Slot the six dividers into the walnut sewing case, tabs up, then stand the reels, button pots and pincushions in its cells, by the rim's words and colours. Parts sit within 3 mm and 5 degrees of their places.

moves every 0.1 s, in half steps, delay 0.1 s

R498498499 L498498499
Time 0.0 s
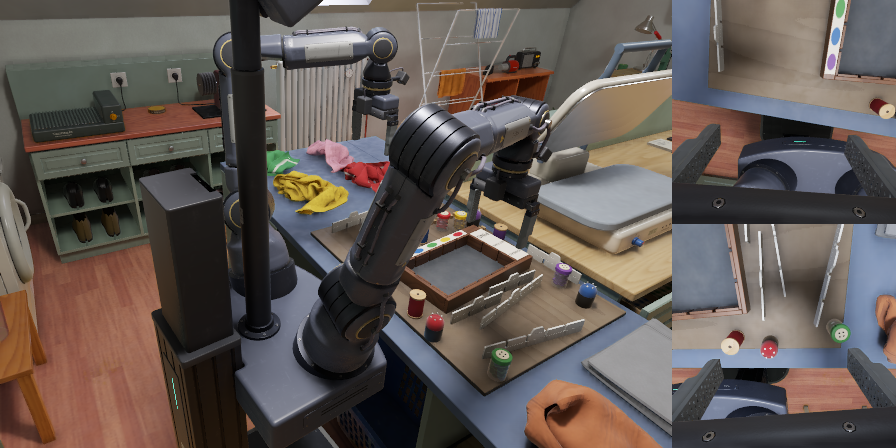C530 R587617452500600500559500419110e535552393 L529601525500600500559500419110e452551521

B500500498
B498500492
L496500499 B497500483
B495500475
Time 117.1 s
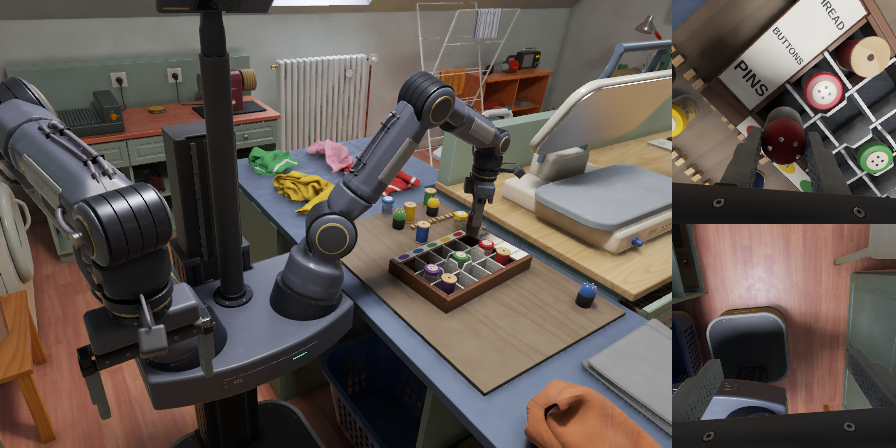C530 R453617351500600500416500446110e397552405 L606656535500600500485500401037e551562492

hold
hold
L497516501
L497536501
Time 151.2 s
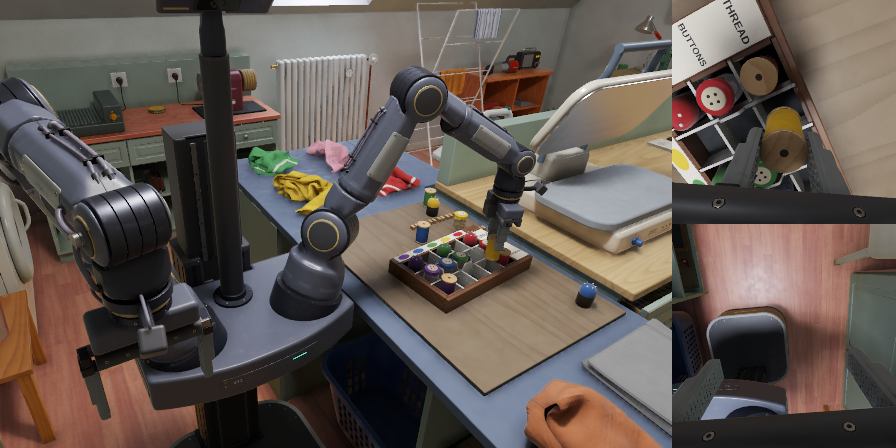C530 R453617351500600500416500446110e397552405 L610656505500600500511500401037e546558486

hold
hold
L497518501
L497538501
L499548502
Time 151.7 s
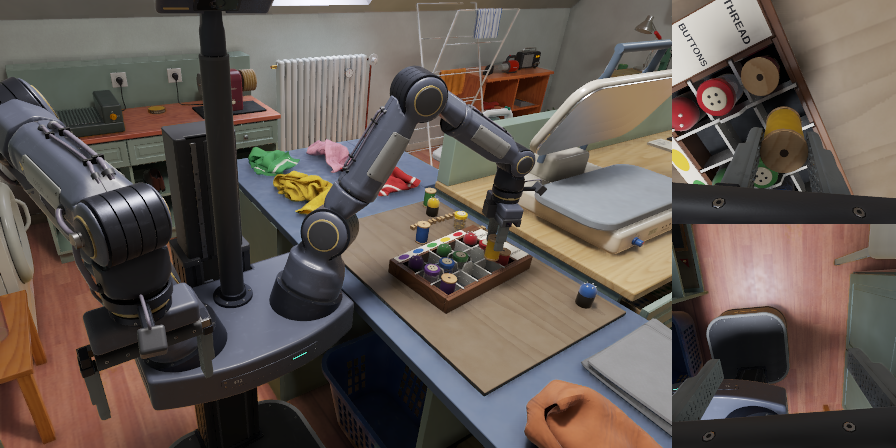C530 R453617351500600500416500446110e397552405 L610658505500600500511500401037e546558485

L497548501
L497542501
L497530501
L497520501
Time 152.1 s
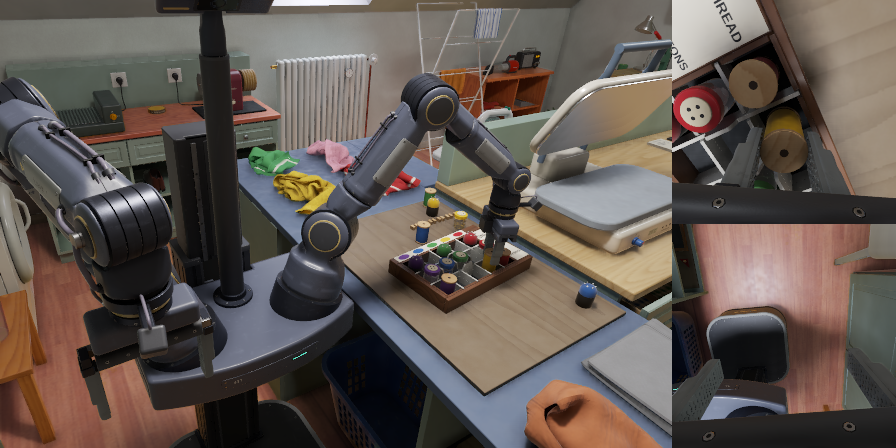C530 R453617351500600500416500446110e397552405 L610668505500600500511500401037e552562484

L497510501500500500510
L497504501500500500507
hold
hold
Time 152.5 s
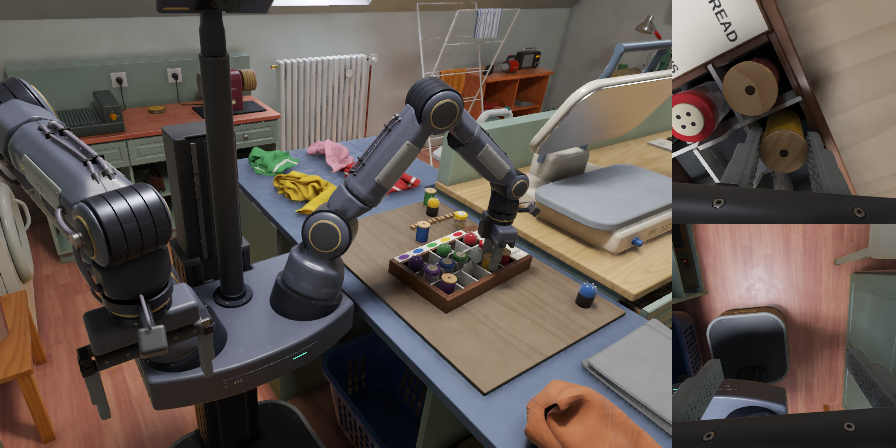C530 R453617351500600500416500446110e397552405 L610671505500600500511500401044e554563484

hold
hold
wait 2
L497476501
L498452506
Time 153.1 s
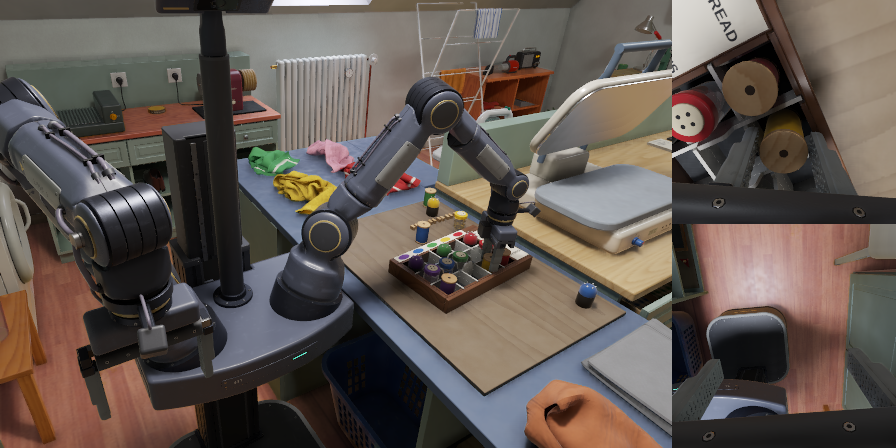C530 R453617351500600500416500446110e397552405 L610671505500600500511500401044e554563484

L498444535
L494452568500500500512
L494470592
L494488602
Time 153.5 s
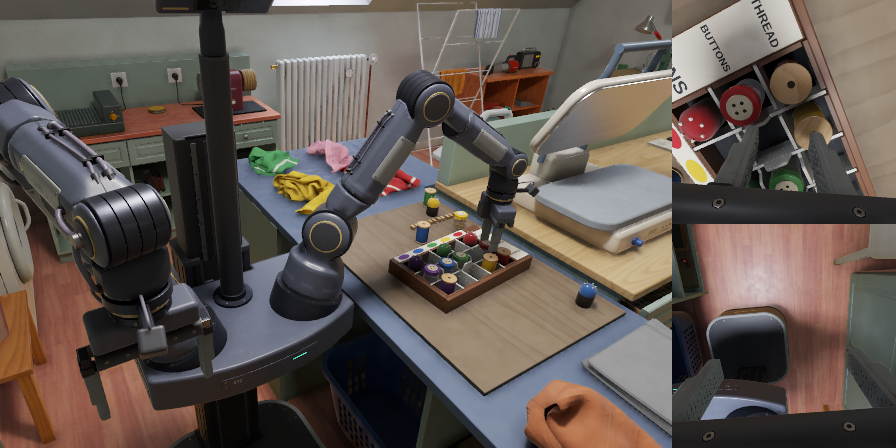C530 R453617351500600500416500446110e397552405 L610660515500600500511500401044e550560486

L493498606
L492500608
L491500605
L491500605
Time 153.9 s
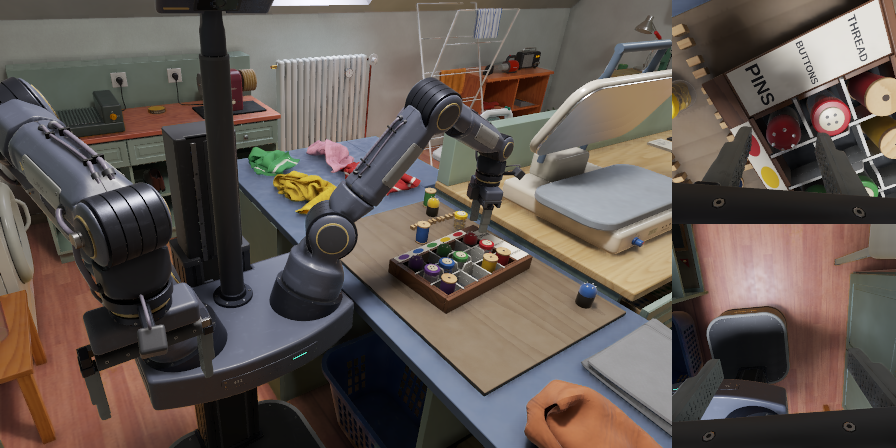C530 R453617351500600500416500446110e397552405 L609660538500600500511500401056e555565491

L493500606
L494502604
L493506589
L494510568
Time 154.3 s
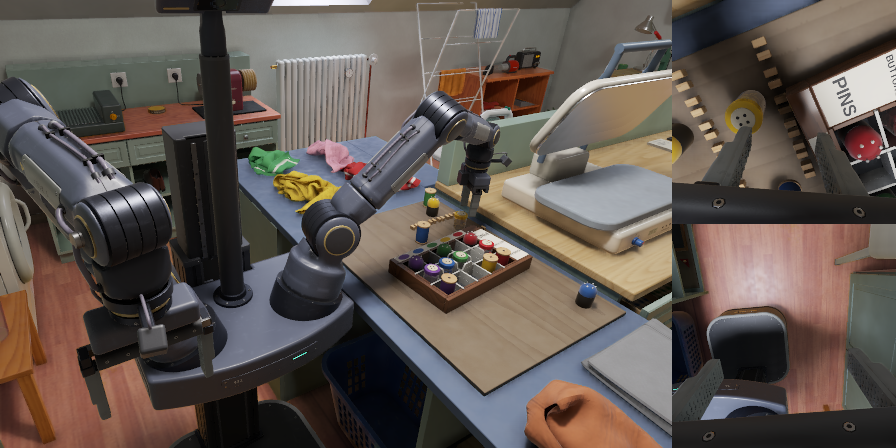C530 R453617351500600500416500446110e397552405 L607661561500600500511500401056e563574501

L495512543
L496512522
L499506508
L499500502
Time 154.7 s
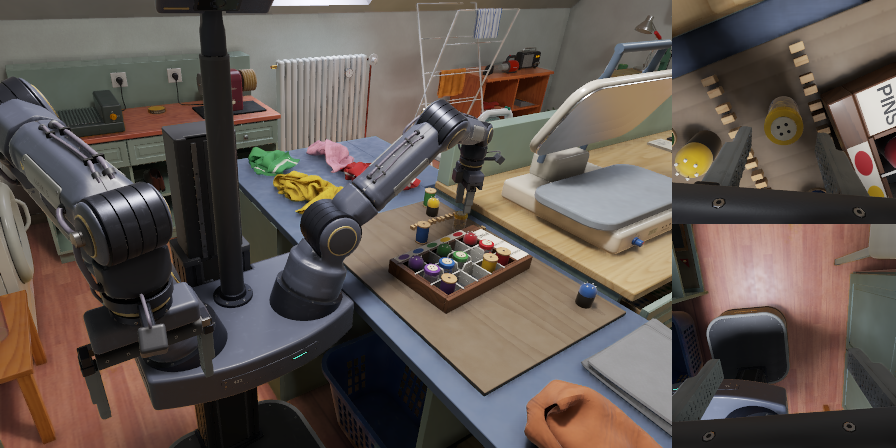C530 R453617351500600500416500446110e397552405 L607664569500600500511500401056e565581507

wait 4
L497498497
hold
hold
hold
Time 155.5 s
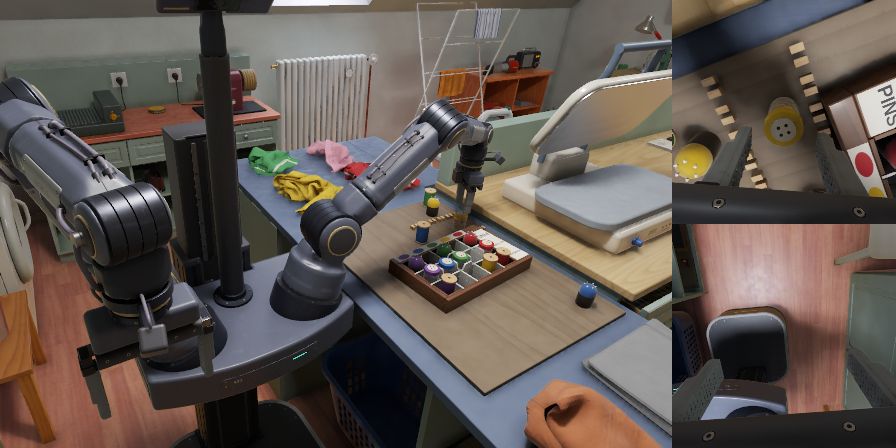C530 R453617351500600500416500446110e397552405 L607664569500600500511500401056e565581507

L498514499
L498532499
L497538501e515518501
L499534502
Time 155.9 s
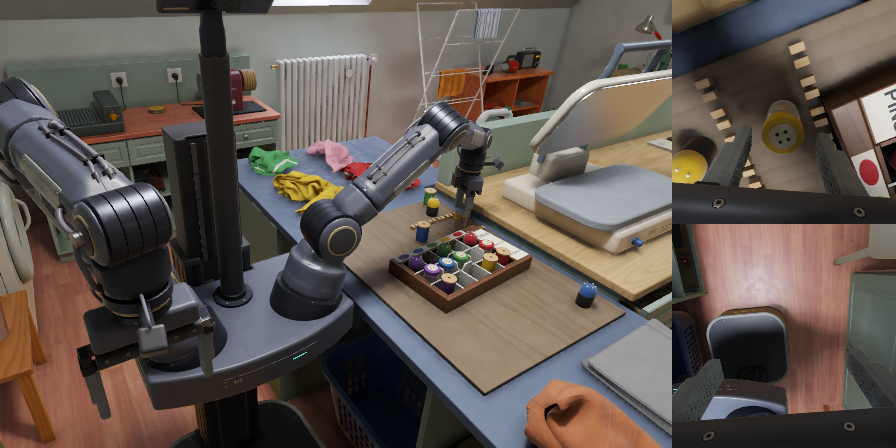C530 R453617351500600500416500446110e397552405 L607668569500600500511500401056e566582508

L500524500
L498516499
hold
hold
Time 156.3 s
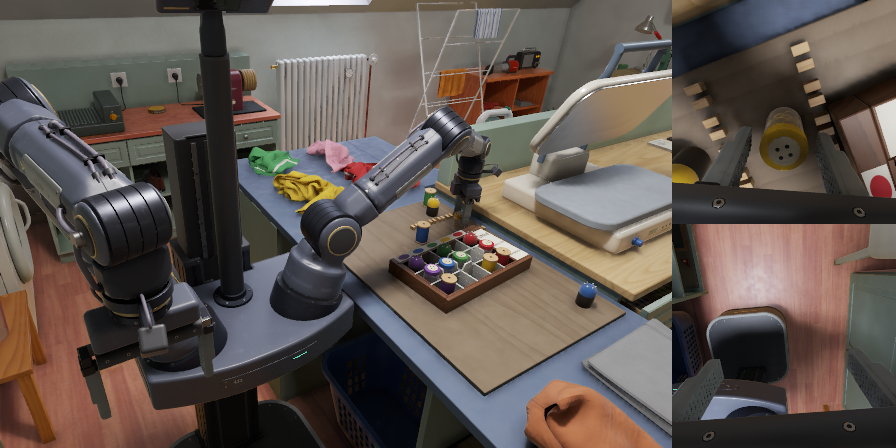C530 R453617351500600500416500446110e397552405 L607673569500600500511500401056e568585508

L498498499501500498477
hold
L498498499500500500500
hold
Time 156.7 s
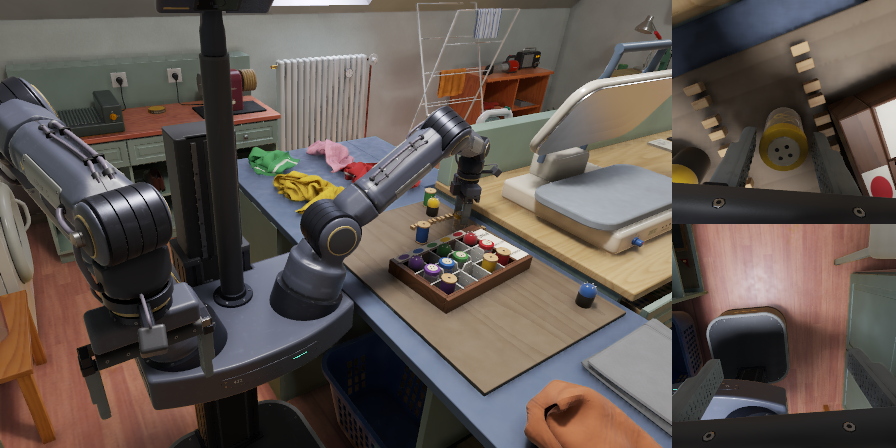C530 R453617351500600500416500446110e397552405 L607673569500600500511500401041e568585508

hold
hold
L498498499500500500493
L498498499500500500504
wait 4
L498476499
L497452497
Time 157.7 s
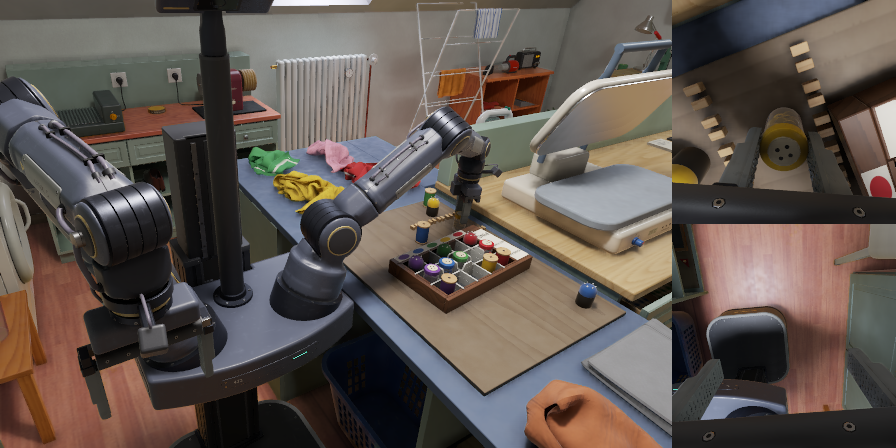C530 R453617351500600500416500446110e397552405 L607673569500600500511500401038e568585508

L495428483
L494418464
L492426440
L491444420
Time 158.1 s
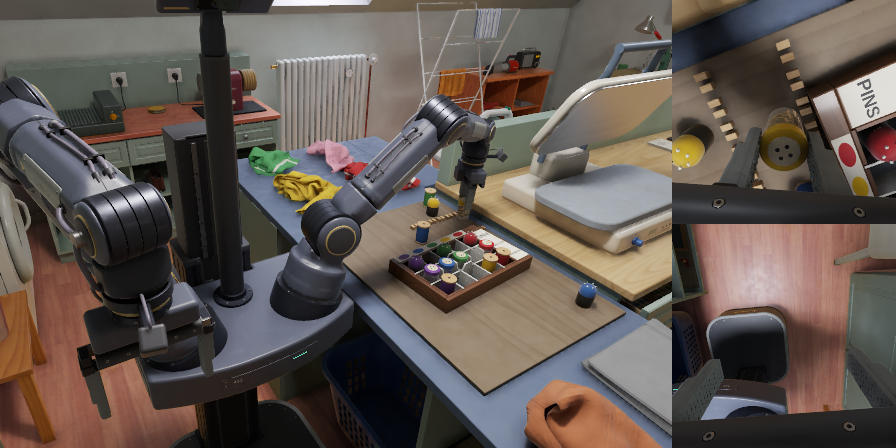C530 R453617351500600500416500446110e397552405 L607658563500600500511500401038e564577504

L491464407
L490480400
L490492400
L490498398
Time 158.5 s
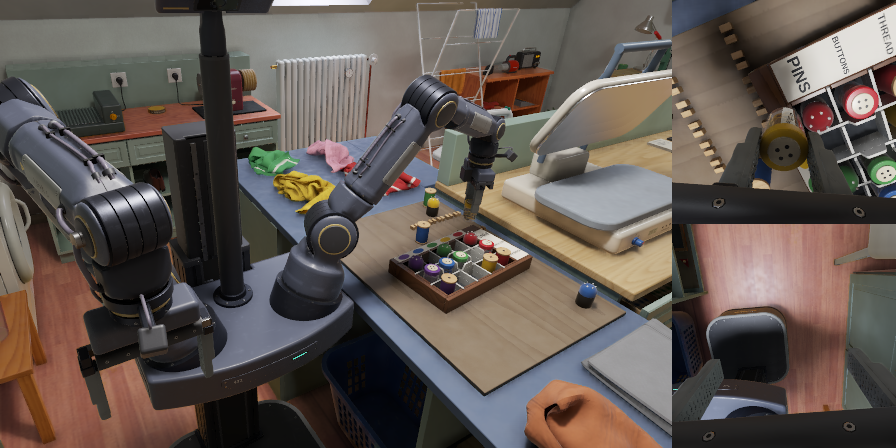C530 R453617351500600500416500446110e397552405 L605651543500600500511500401038e554565494

L490504400
L489506409
L492510424
L494514442
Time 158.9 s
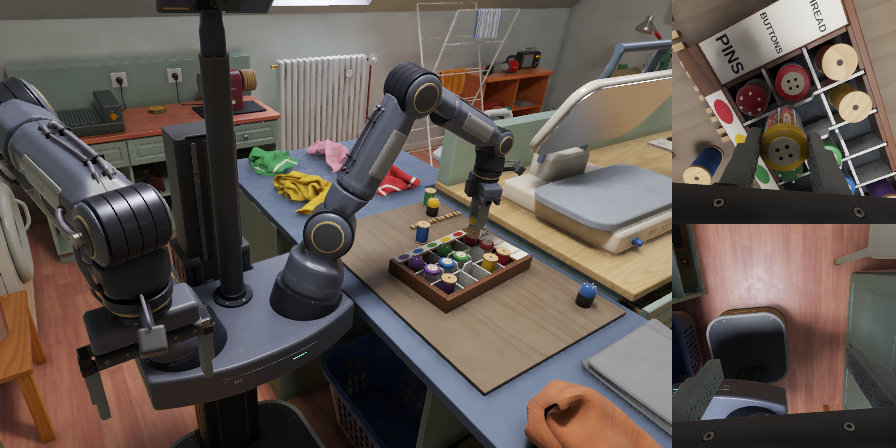C530 R453617351500600500416500446110e397552405 L603653522500600500511500401038e543557489

L495516466
L499514487
L499510497
hold
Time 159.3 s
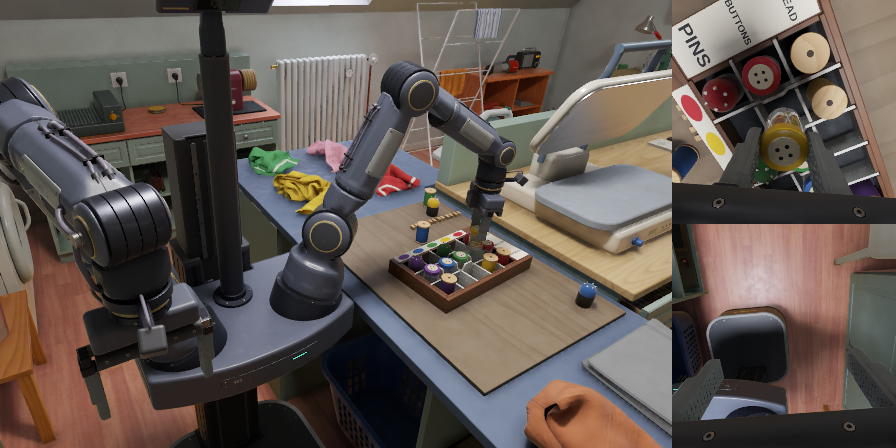C530 R453617351500600500416500446110e397552405 L603656516500600500511500401038e542556489

L497498501
hold
L497500501
L497518501
L497536501
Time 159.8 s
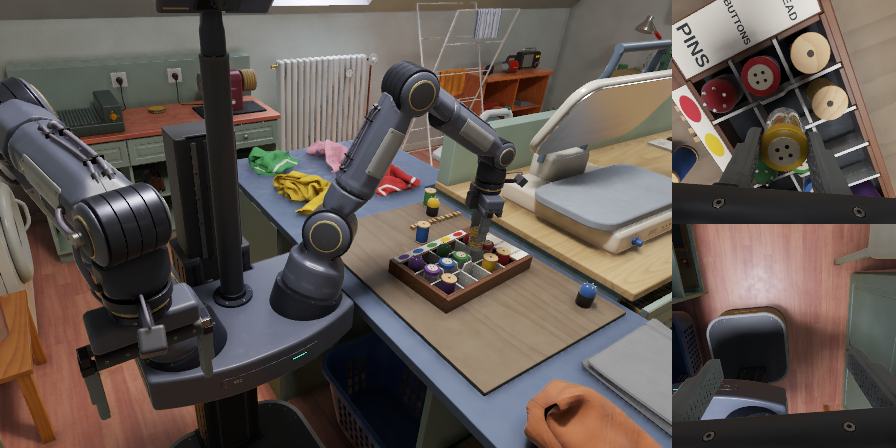C530 R453617351500600500416500446110e397552405 L603657516500600500511500401038e542556489

L497546501
L498546499
L497540501
L499530502
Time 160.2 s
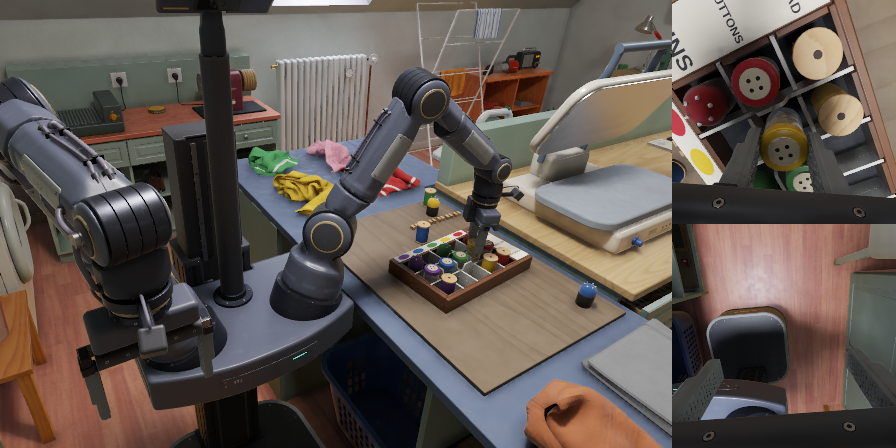C530 R453617351500600500416500446110e397552405 L603667516500600500511500401038e548559488

L498520499
L497512501500500500510
L497504501500500500507
hold
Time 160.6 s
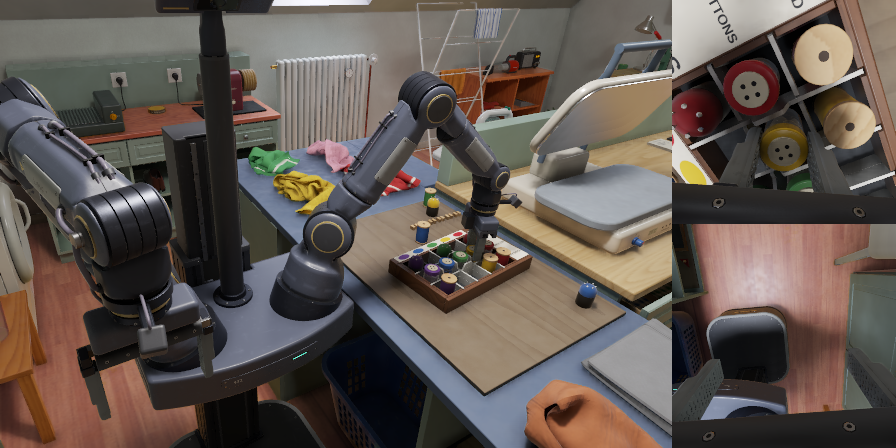C530 R453617351500600500416500446110e397552405 L602671516500600500511500401039e551561487

hold
hold
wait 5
L499500502
hold
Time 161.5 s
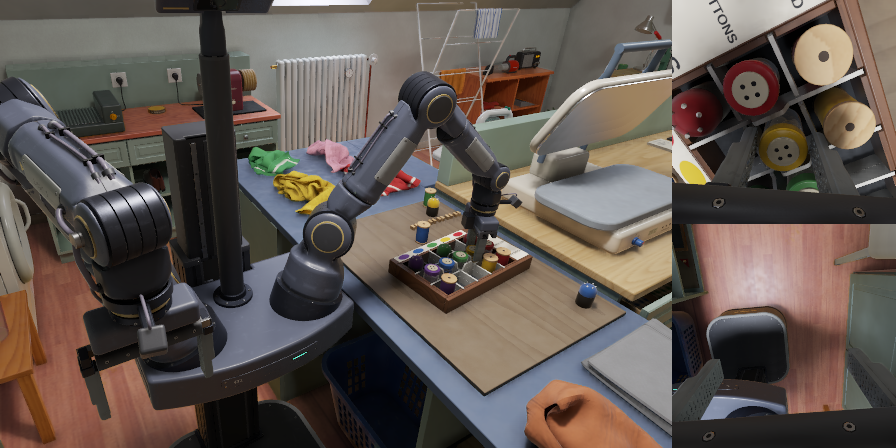C530 R453617351500600500416500446110e397552405 L603671516500600500511500401045e551561487

hold
L497498501
hold
L497494501
L497476501
L497456509500498500500
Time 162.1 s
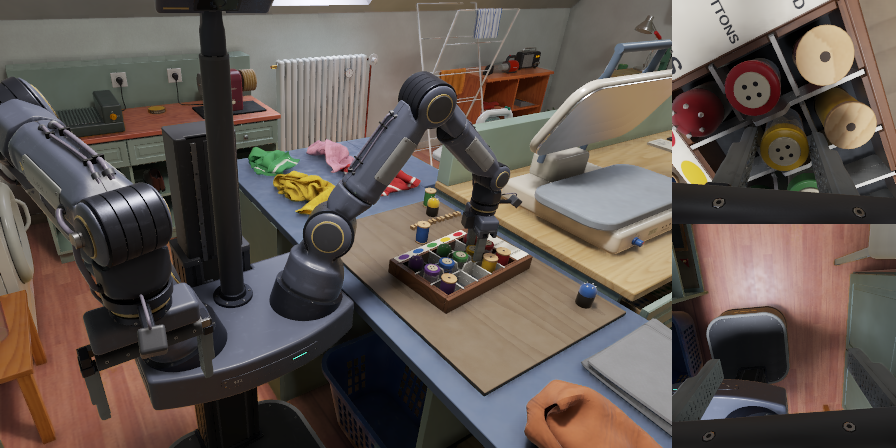C530 R453617351500600500416500446110e397552405 L602671516500600500511500401045e551561488

L492446540500492500500
L486450572500486500509
L483470594500482500500
L482490602500480500500
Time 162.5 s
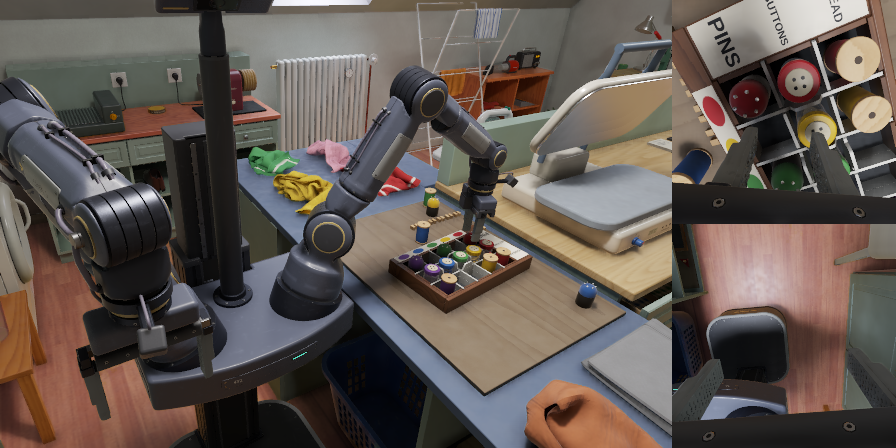C530 R453617351500600500416500446110e397552405 L601660527500600500518500402045e547559489

L483498605500480500500
L483500605500480500500
L482500606501478498500
L480500606501478498500
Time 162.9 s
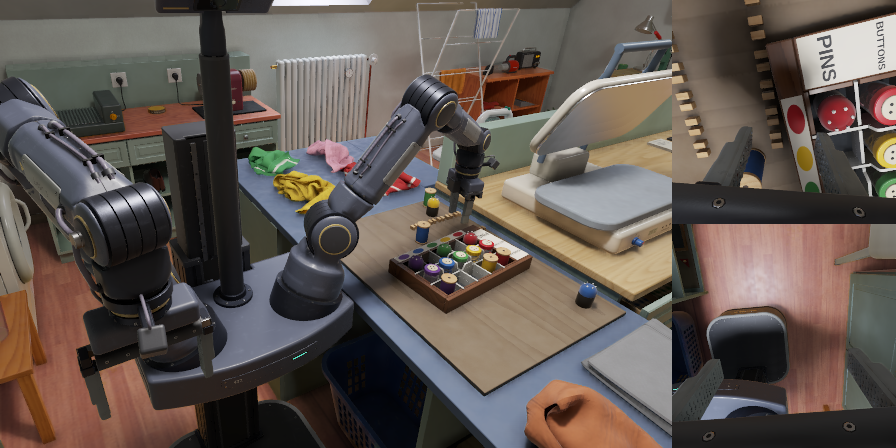C530 R453617351500600500416500446110e397552405 L597660550500600500533500406054e554565494

L480498608500480500500
L480498606500480500500
L483502605501480498500
L482504602503480499500
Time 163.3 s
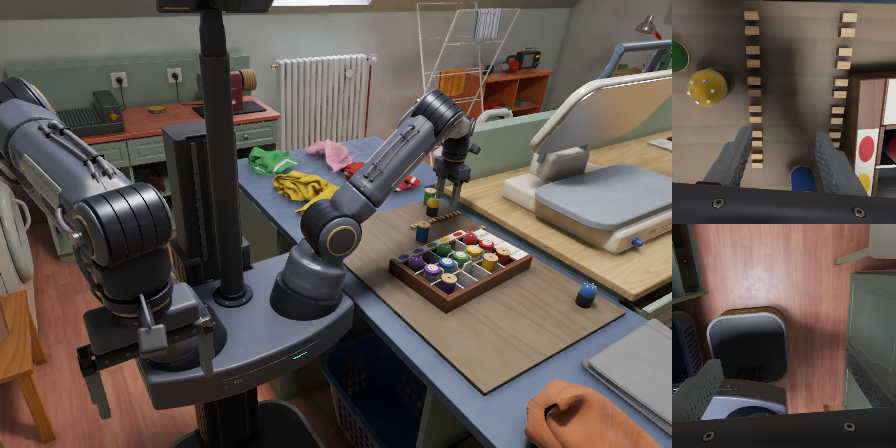C530 R453617351500600500416500446110e397552405 L593660573500600499548499412054e561575505

L483506587502482501500
L488508568500486500500
L493512542501492498500
L494512521501496498500
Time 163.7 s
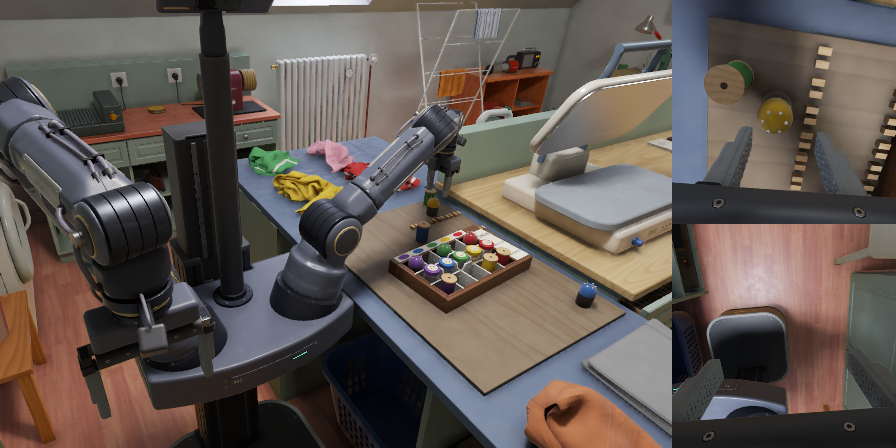C530 R453617351500600500416500446110e397552405 L591662591500600499558500419054e563587518

L495506507
hold
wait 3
L501498498
hold
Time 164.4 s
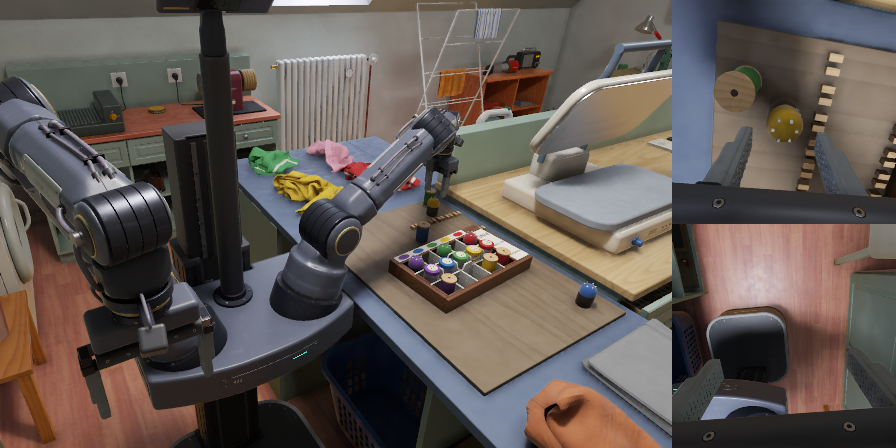C530 R453617351500600500416500446110e397552405 L590664592500600500559500419054e563589521

hold
hold
L496514499
L496530499
